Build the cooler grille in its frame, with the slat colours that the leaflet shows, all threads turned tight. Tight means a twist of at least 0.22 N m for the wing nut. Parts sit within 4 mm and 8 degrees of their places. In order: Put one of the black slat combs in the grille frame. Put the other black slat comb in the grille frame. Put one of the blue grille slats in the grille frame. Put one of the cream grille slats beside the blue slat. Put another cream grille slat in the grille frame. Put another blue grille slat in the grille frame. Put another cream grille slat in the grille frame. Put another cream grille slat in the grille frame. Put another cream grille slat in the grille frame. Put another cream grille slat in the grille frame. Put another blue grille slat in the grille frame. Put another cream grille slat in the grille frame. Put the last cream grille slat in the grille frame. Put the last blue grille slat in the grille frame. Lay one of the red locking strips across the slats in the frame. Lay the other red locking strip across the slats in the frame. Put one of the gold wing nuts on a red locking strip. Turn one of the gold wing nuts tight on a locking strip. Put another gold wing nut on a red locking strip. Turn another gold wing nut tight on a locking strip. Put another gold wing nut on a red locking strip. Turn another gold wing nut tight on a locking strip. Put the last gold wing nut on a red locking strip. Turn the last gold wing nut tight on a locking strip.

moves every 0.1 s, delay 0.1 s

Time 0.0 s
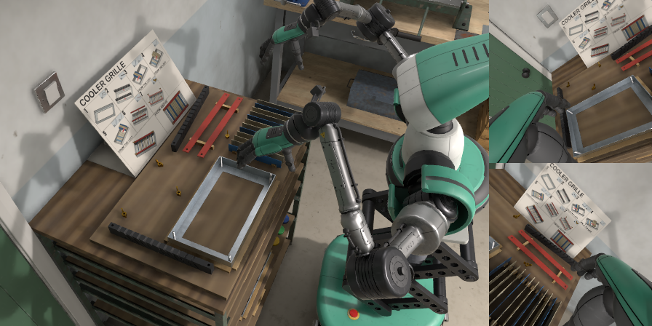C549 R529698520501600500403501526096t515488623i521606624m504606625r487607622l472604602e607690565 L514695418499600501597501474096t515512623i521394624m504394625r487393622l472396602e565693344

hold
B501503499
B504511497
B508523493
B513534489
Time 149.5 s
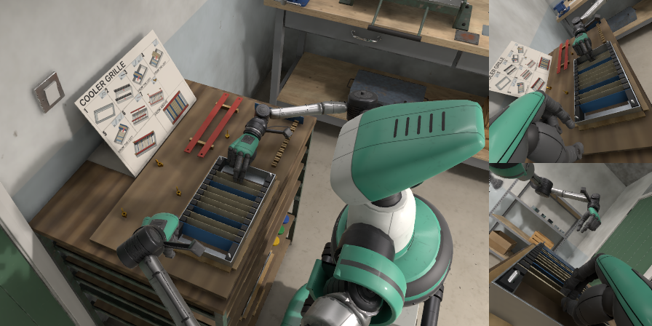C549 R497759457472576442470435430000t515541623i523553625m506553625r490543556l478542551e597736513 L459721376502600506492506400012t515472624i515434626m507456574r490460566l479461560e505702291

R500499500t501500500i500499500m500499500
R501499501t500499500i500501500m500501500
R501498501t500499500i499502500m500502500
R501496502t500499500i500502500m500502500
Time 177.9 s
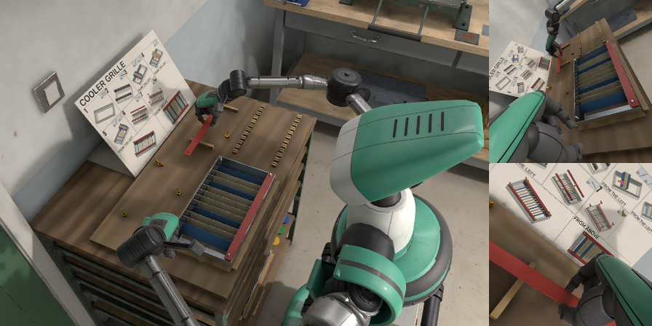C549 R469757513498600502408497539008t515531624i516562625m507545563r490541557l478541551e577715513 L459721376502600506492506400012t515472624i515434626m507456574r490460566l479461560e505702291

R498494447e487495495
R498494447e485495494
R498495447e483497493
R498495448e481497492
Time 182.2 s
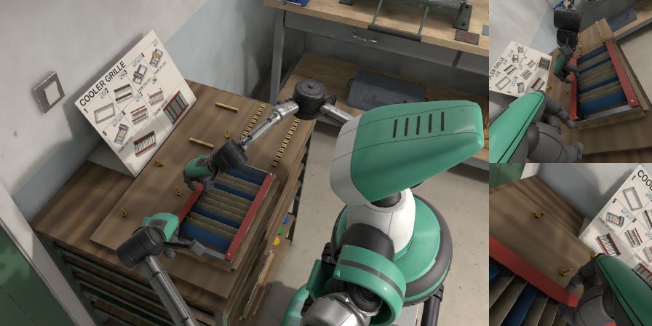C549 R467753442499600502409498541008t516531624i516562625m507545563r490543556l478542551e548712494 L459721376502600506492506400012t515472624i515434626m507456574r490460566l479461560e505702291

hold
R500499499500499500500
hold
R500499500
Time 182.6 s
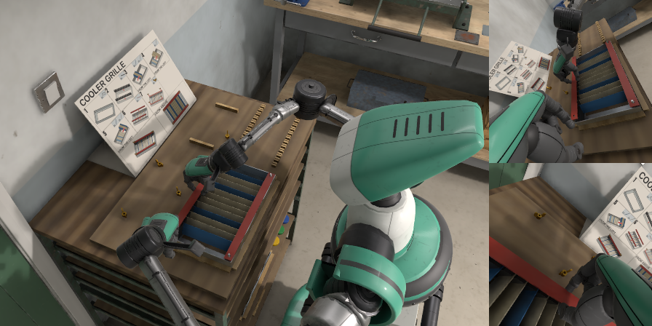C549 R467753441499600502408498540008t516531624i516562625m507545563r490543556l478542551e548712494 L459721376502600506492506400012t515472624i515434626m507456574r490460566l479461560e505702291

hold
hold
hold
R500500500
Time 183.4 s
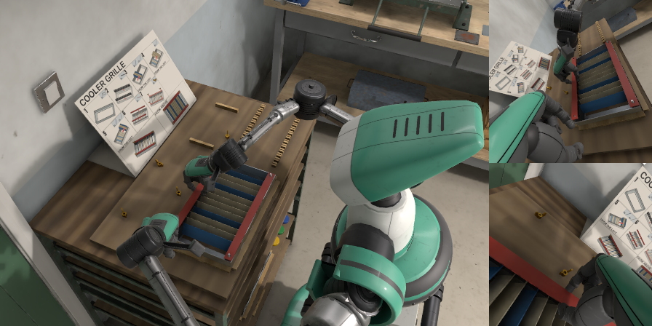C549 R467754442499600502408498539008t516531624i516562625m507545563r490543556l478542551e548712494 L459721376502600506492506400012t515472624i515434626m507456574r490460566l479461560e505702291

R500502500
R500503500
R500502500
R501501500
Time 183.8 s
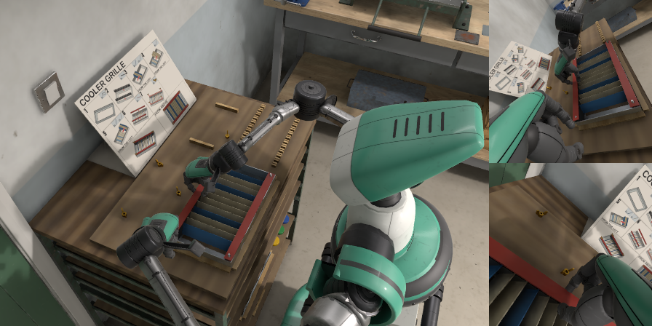C549 R467756442499600502408498539008t516531624i516562625m507545563r490543556l478542551e548713494 L459721376502600506492506400012t515472624i515434626m507456574r490460566l479461560e505702291

R501501500
hold
R500501500
hold
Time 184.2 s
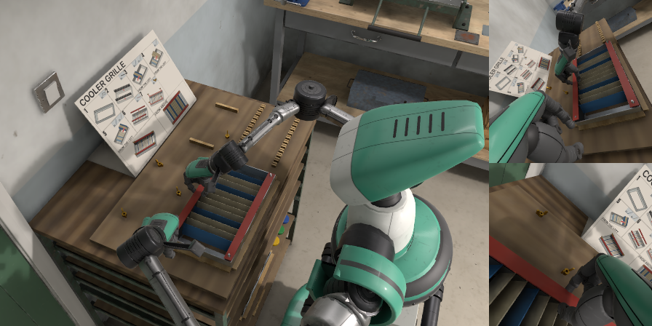C549 R467756442499600502408498539008t516531624i516562625m507545563r490543556l478542551e548713494 L459721376502600506492506400012t515472624i515434626m507456574r490460566l479461560e505702291

Rt501513496i502486496
Rt500505499i500495499
R500500500t500499500i500501500
R500499500t500498500
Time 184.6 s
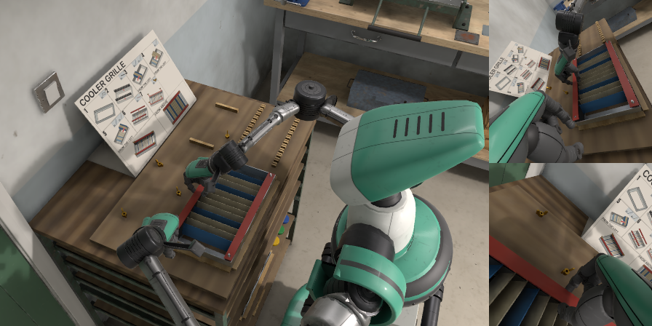C549 R467756442499600502408498539008t516531624i516564626m507545563r490543556l478542551e548713494 L459721376502600506492506400012t515472624i515434626m507456574r490460566l479461560e505702291

Rt500498500i500501499
R500498500t500498500i500502500
R501497500t500496500i500504500
R501494500i500504500m500499503r500499502l500499501
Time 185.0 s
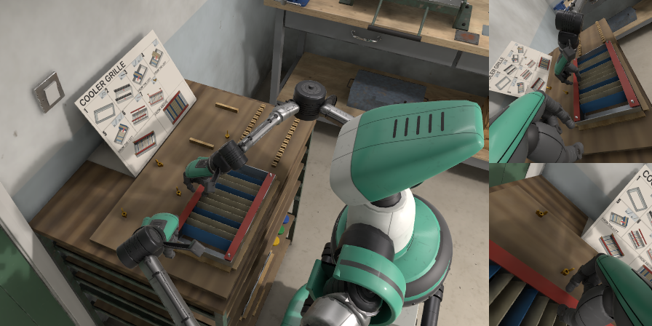C549 R467755442499600502408498539012t516528624i516566625m507545563r490543556l478542551e548713494 L459721376502600506492506400012t515472624i515434626m507456574r490460566l479461560e505702291

R500489500t499497500m500499506r500497503l501497503
R500479500499500499500i499502500r500498506l500499504
R500472500m499500506r500499504l500499503
R500473500499500499500m499500505l501499506
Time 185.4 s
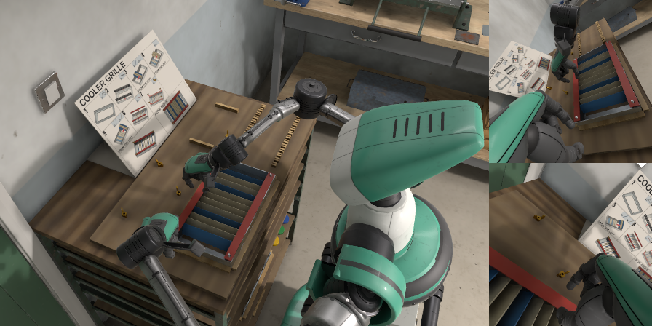C549 R467749442499600501408499539017t515525624i515569625m507544568r490540561l478540554e548711494 L459721376502600506492506400012t515472624i515434626m507456574r490460566l479461560e505702291

R500480500499500499500m500499504r500500502
R500490500m500500502r500500502e500493499
Rm500500502r500500502
Rr500500502
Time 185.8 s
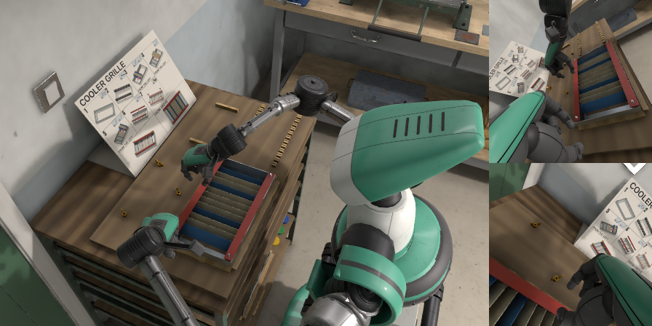C549 R467742442500600500408500539017t515525624i515570625m506544573r490540563l479539559e548708494 L459721376502600506492506400012t515472624i515434626m507456574r490460566l479461560e505702291

R500500500r500500502
Rr500500502
Rt500496501i500505501m500500504
Rt499485503i500514502m499504522
Rt500473501i503526501m498527543
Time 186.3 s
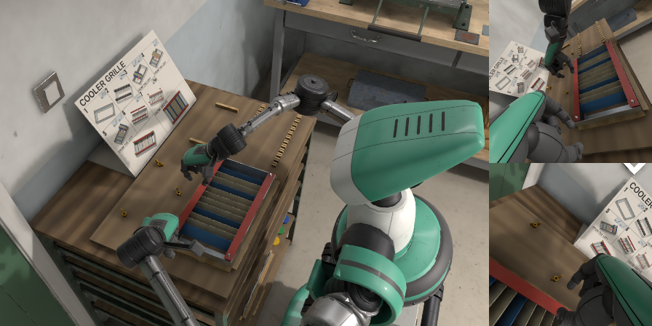C549 R467742442500600500408500539021t515522625i515573626m506543577r490540566l479539559e548707494 L459721376502600506492506400012t515472624i515434626m507456574r490460566l479461560e505702291

Rt500470498i507528498m497549544
Rt500478496i506520496m501556525
Ri505509498m502534506
Rt500496499m502517499
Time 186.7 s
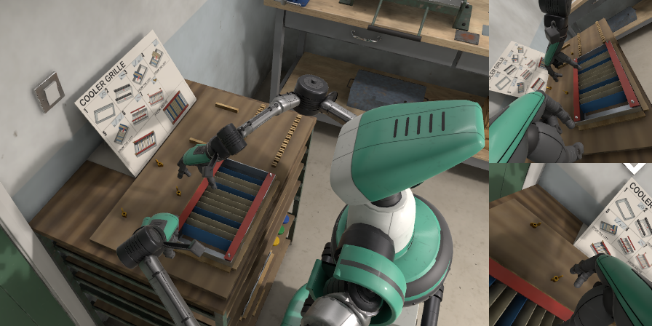C549 R467742442500600500408500539089t515492624i521602625m504590626r490540566l479539559e548707493 L459721376502600506492506400012t515472624i515434626m507456574r490460566l479461560e505702291

hold
hold
hold
R497501504500498500500t500503501i500494501m500496500
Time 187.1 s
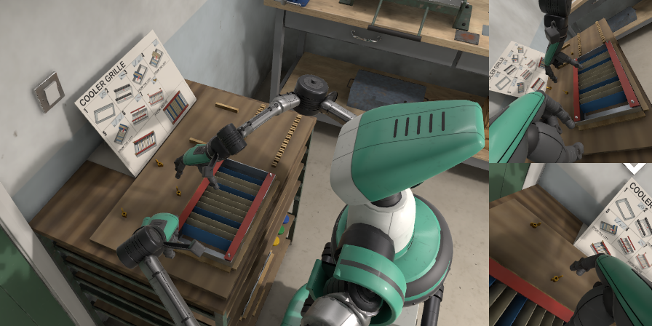C549 R467742442500600500408500539096t515488623i523605624m506606625r490540566l479539559e548707493 L459721376502600506492506400012t515472624i515434626m507456574r490460566l479461560e505702291

R492504510500495500500t500508501i500489501m500491500
R483508519500490500500t500511501i501486500m501487500
R476511525500485500500t500512500i501488500m501487500
R472513530499483500500t500512500i500488500m500487500
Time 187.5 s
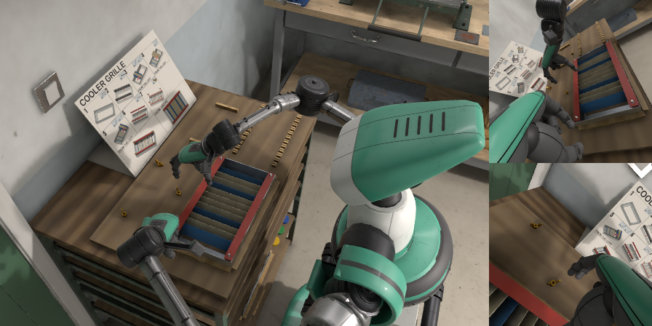C549 R462745447501600500405500530080t515498624i524591625m506595625r490540566l479539559e549709495 L459721376502600506492506400012t515472624i515434626m507456574r490460566l479461560e505702291

R471514532499482500500t500512500i500487500m500488500
R471514533500481500500t500514500i500488500m500488500
R471514532500481501500t500512500i500488500m500488500
R470514532500481501500t500510500i500495500m500488500e492507492
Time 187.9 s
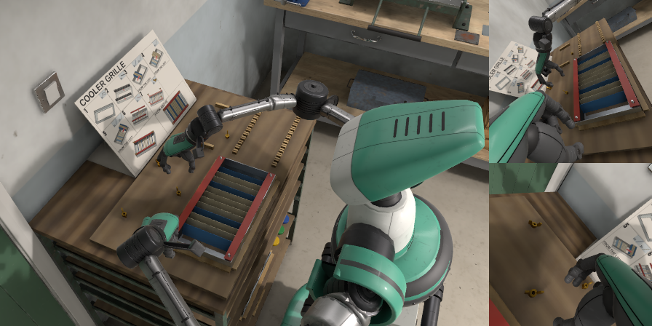C549 R450750460501600500400501504049t515514624i524576625m506579625r490540566l479539559e550714496 L459721376502600506492506400012t515472624i515434626m507456574r490460566l479461560e505702291

R470514532500481501500t500510500i500495500m500495500
R471513532500482501500t500503500i500497500m500495500
R473513529500484501500t500503500i500497500
R480510521500488501500m500498500
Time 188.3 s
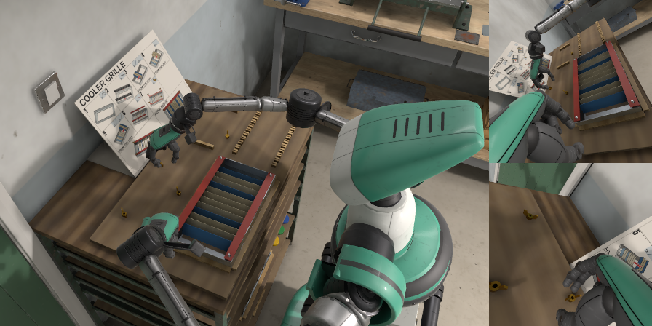C549 R438756473501600500402501478032t515523624i524569625m506570625r490540566l479539559e545717490 L459721376502600506492506400012t515472624i515434626m507456574r490460566l479461560e505702291

R488507513500492501500t501509498i499496499m500497499r500500498l500501499
R495503506t500502500i500499500m500499500r499500500l500501500
R498500502i500501500m500501500r500500501l500500501
Rm500501501r500500501
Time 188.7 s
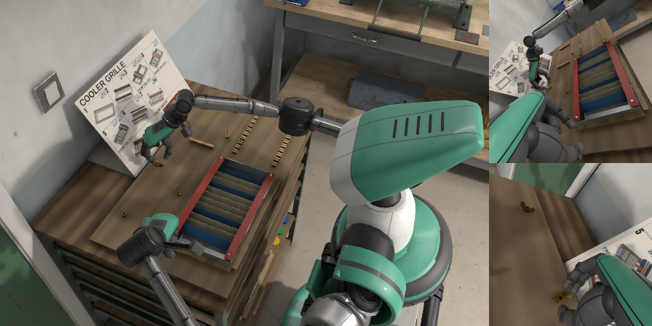C549 R433759478500600500405500469025t515527624i523567625m506567625r490540565l479540559e538717481 L459721376502600506492506400012t515472624i515434626m507456574r490460566l479461560e505702291

R500499499500499500500
hold
R500500500500500500500
R500500500
R500502500500499500500
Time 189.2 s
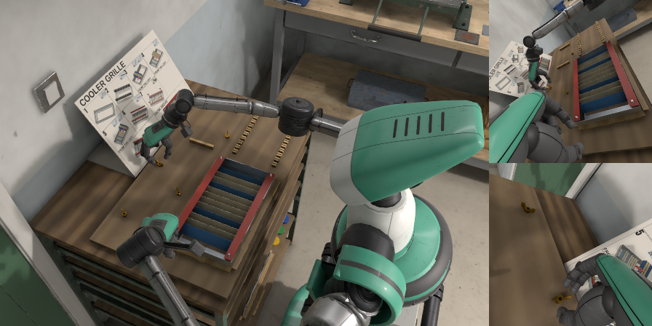C549 R433759478500600500405500469028t515526624i524568625m506568626r490540566l479539560e538717481 L459721376502600506492506400012t515472624i515434626m507456574r490460566l479461560e505702291

R499504499500498500500
R498508499500497500500
R497511498
R498512499500498500500
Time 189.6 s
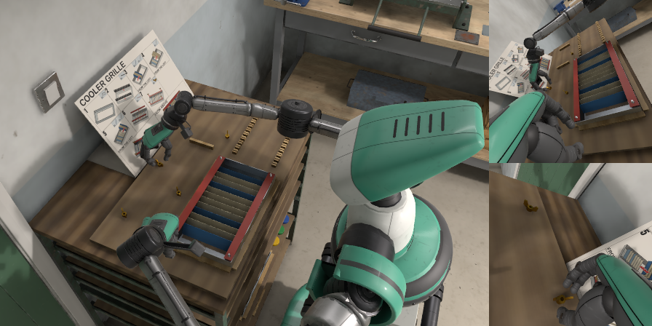C549 R432761478500600500406500466028t515526624i524568625m506568626r490540566l479539560e537717479 L459721376502600506492506400012t515472624i515434626m507456574r490460566l479461560e505702291

R499510500
R500506500
R501503499
Rm500501500
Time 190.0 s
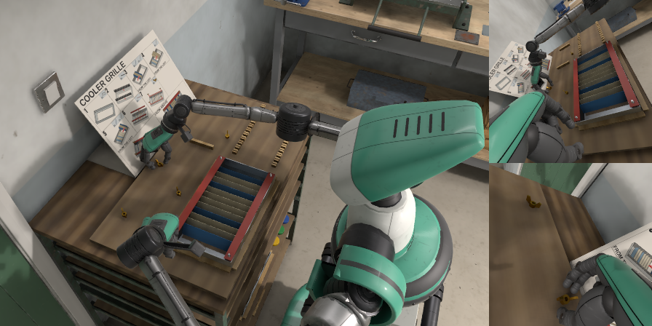C549 R432764477500600500406500465027t514526624i524568625m506568625r490540566l479539560e536719477 L459721376502600506492506400012t515472624i515434626m507456574r490460566l479461560e505702291

hold
Rt501499500
Rt501505500i500496500m500495500
hold
Ri500496500m500495500
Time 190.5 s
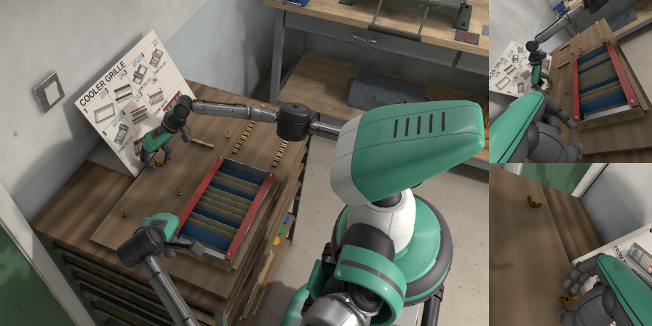C549 R432764477500600500406500465025t514526624i524566625m506566625r490540566l479539560e536719477 L459721376502600506492506400012t515472624i515434626m507456574r490460566l479461560e505702291

Rt501506500i500496500m500495500
R499503500i500496500m500495500
Rt501506500i500495500m500495500
Rt501507499i500495500m500495500
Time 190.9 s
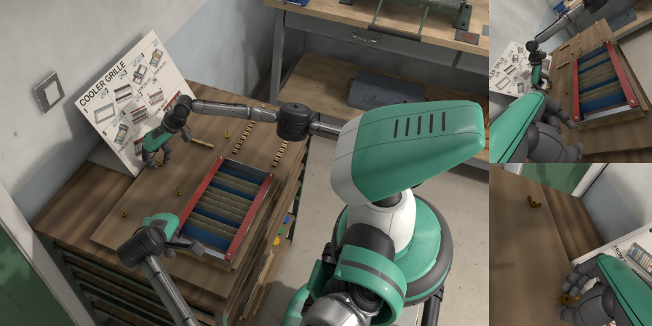C549 R432764477500600500406500465016t515530625i524561625m506559625r490540566l479539560e536719477 L459721376502600506492506400012t515472624i515434626m507456574r490460566l479461560e505702291

Rt500507499i500495500m500495500
Rt500507499i500495500m500495500
Rt500502500i500495500m500500499
Ri500495500
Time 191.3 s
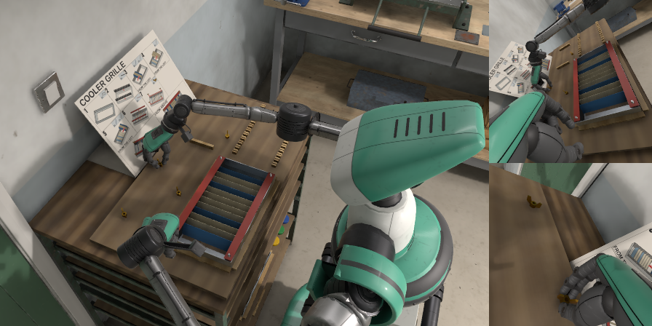C549 R432764477500600500406500465008t515532625i524555626m506555626r490540566l479539560e536719477 L459721376502600506492506400012t515472624i515434626m507456574r490460566l479461560e505702291

Rt501507498i500499499m500497498l500500499
Rt501511497i499498498m499493498r500500497l500500498
Rt501512496l501500497
Ri499497499r500500497
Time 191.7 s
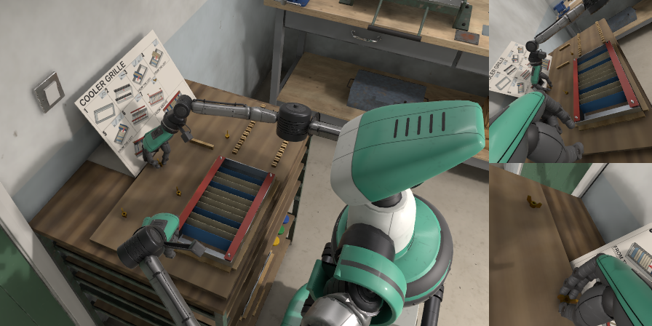C549 R432764477500600500406500465006t515533625i524554625m506555625r490540564l478539559e536719477 L459721376502600506492506400012t515472624i515434626m507456574r490460566l479461560e505702291

Rt501511497m500495498r500500497l501501497
Rr500500497
Rr500500497l500500498
Rr500500497l500500498
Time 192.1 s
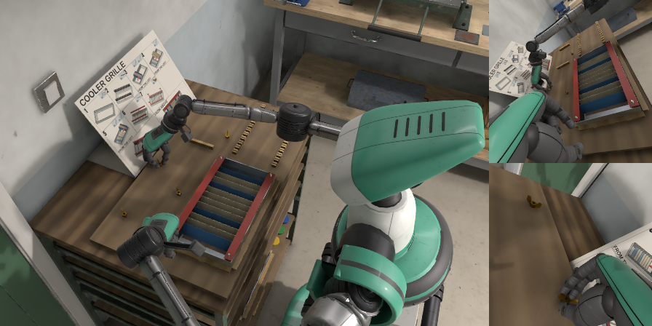C549 R432764477500600500406500465006t515534625i524554625m506555626r490540561l479540555e536719477 L459721376502600506492506400012t515472624i515434626m507456574r490460566l479461560e505702291

R500501500
R500497500t500510497r500501497l500501498
R504490500500502500500
R511483500500505500500
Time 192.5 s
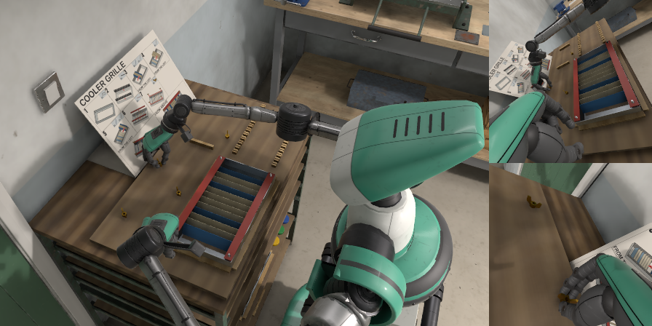C549 R432763477500600500406500465006t515534625i524554625m506555626r490541557l479541552e537719479 L459721376502600506492506400012t515472624i515434626m507456574r490460566l479461560e505702291

R522481500500509500500r500501499l500501499
R532484499500513500500e534497544
R539489499500516500500e539494544
R543491498500518500500r499501499
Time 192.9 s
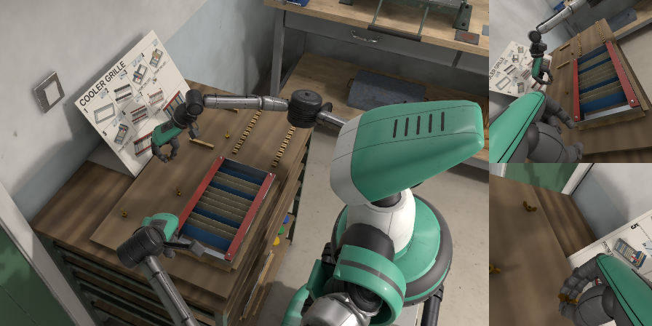C549 R442757477500600500402500479006t515534625i524554625m506555626r490542556l478541551e546718491 L459721376502600506492506400012t515472624i515434626m507456574r490460566l479461560e505702291

R544491498500518500500
R543489498500518499500
R543489499499518499500
R543490499500519499500
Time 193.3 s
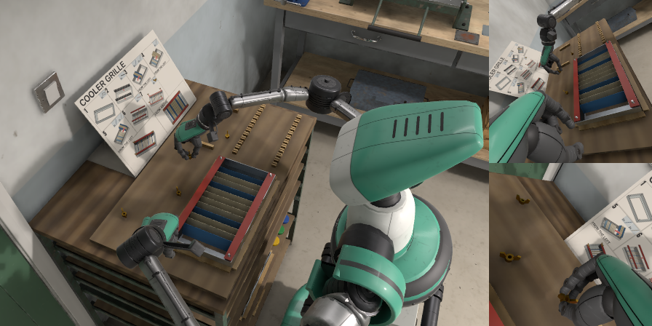C549 R462752476500600500400500507006t515534625i524554625m506555626r490542556l478542551e564715507 L459721376502600506492506400012t515472624i515434626m507456574r490460566l479461560e505702291

R543491499500518499500
R541491498500518499500
R536492499500515499500e520493508
R526495500500511499500e514493505
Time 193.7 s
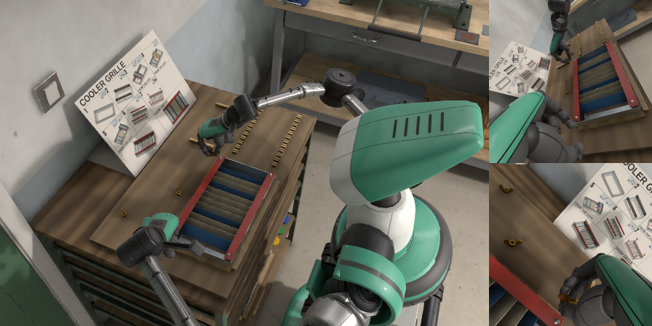C549 R477750476500600500404500529006t515534625i524554625m506555626r490542556l478542551e572714511 L459721376502600506492506400012t515472624i515434626m507456574r490460566l479461560e505702291

R515497500500506499500
R506499500500503499500
hold
Rt499510497m500494497r500501500
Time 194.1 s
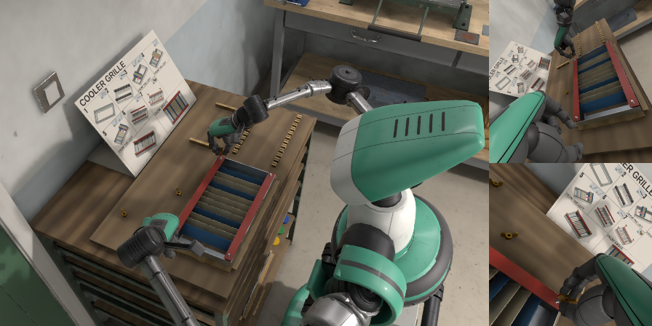C549 R482749476500600500407500537006t515534625i524554625m506555626r490542556l478542551e577713513 L459721376502600506492506400012t515472624i515434626m507456574r490460566l479461560e505702291

hold
R500500499
R500502498
R499504498
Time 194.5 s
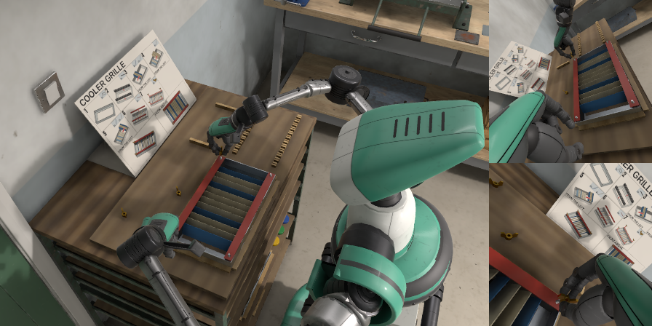C549 R482749476500600500407500537006t515534624i524554625m507555626r490543556l478542551e576713512 L459721376502600506492506400012t515472624i515434626m507456574r490460566l479461560e505702291

R499505499
R500505500
R501505500
R500505500
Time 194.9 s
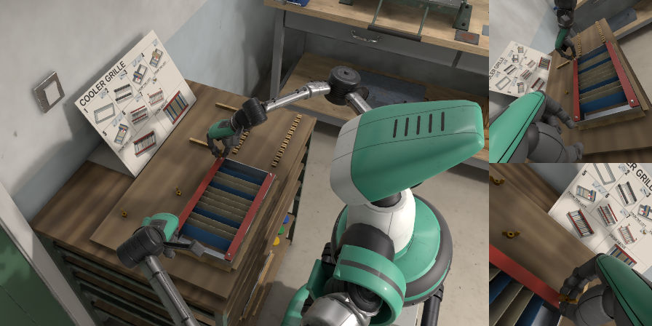C549 R482751475501600500407501537006t515534624i524554625m507555626r490543556l478542551e576713512 L459721376502600506492506400012t515472624i515434626m507456574r490460566l479461560e505702291

R500504501
R500503502
R500503501
R500504500
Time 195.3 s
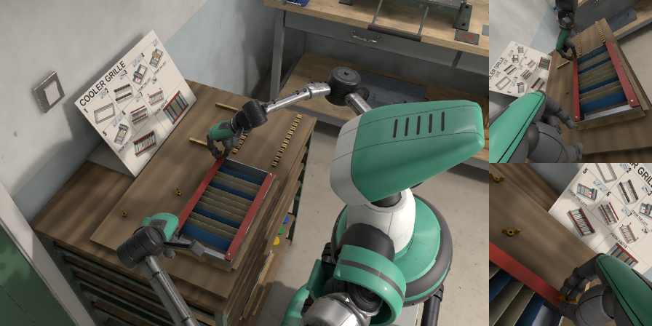C549 R482752476500600500407500537006t515534625i524554625m507555626r490543556l478542551e576714512 L459721376502600506492506400012t515472624i515434626m507456574r490460566l479461560e505702291

hold
hold
R500501500
R500500500
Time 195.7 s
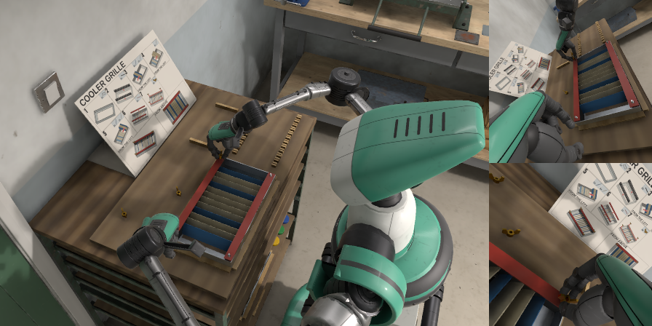C549 R482752476500600500407500537005t515534625i524554625m507554625r490543556l478542551e576714512 L459721376502600506492506400012t515472624i515434626m507456574r490460566l479461560e505702291

R500497500
R501494500
R501491500
R500491500
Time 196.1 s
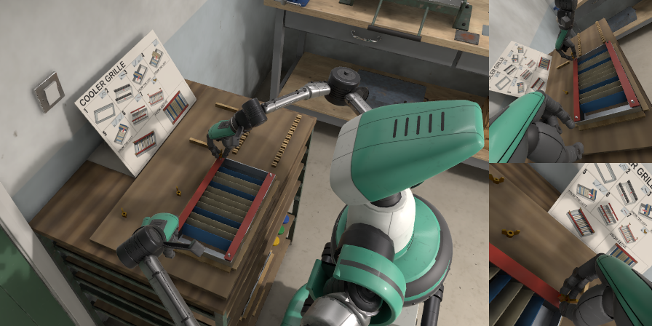C549 R482751476501600500407501537006t515534625i524554625m507555626r490543556l478542551e576714512 L459721376502600506492506400012t515472624i515434626m507456574r490460566l479461560e505702291

R500493500
R500496500
R500498500
hold
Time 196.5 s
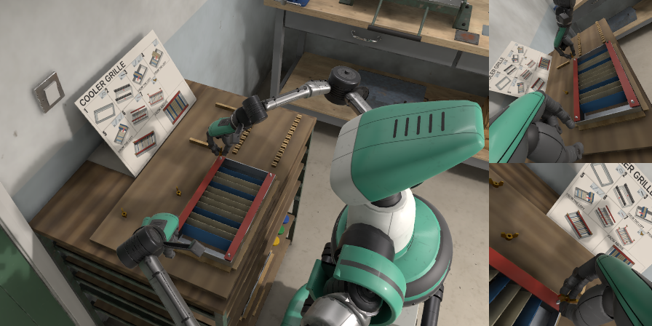C549 R482749476500600500407500537006t515534625i524554625m507555626r490543556l478542551e576713512 L459721376502600506492506400012t515472624i515434626m507456574r490460566l479461560e505702291

hold
R500501500
R500502500499499499500
R500504500
R500505500500500500500
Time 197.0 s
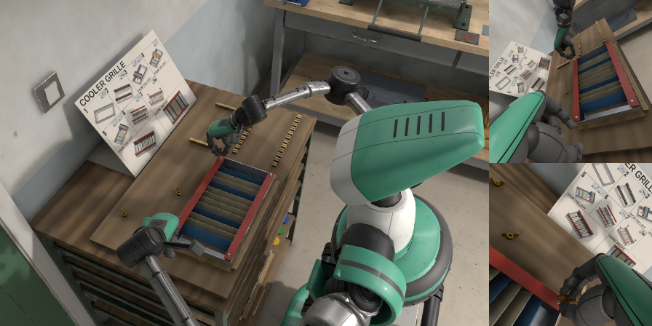C549 R482749475501600499407501536006t515534625i524554625m507555626r490543556l478542551e576713512 L459721376502600506492506400012t515472624i515434626m507456574r490460566l479461560e505702291

R500506501
R501505500
R500504501
R500504501
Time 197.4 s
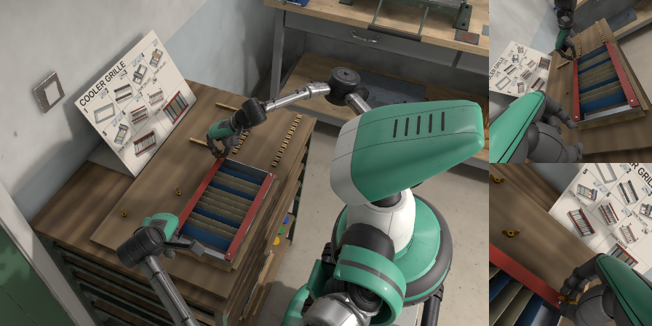C549 R482752476501600500407501537006t515534625i524554625m507555626r490543556l478542551e576714512 L459721376502600506492506400012t515472624i515434626m507456574r490460566l479461560e505702291

R500504501
R500503500
R500502500
hold
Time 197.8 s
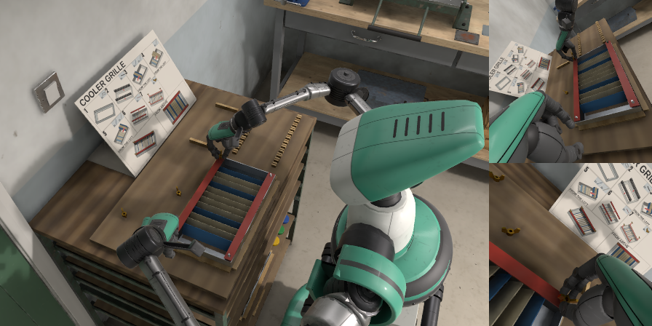C549 R482753476501600500407501537006t515534625i524554625m507555626r490543556l478542551e576715512 L459721376502600506492506400012t515472624i515434626m507456574r490460566l479461560e505702291

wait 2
Rt500507498i499498499m499496498
R500500500t500503500i500499500m500498500
R502500499t500499500i500501500m500501500
R503499499t500499500i500501500
